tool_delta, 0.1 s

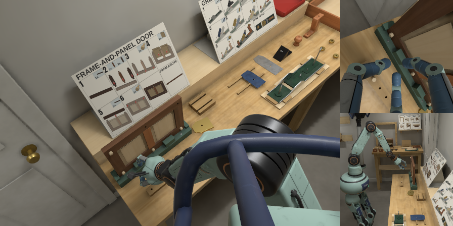R -182 895 375, -54 75 38, 35 -21 91, 24, tips 0 -20 146, 18 10 146, -17 10 147. Base. Camera 1890, -8 82 56, 100 10 0

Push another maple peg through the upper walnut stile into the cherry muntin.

R466496514512469504499t500500501i500500501m500500500 B500500500
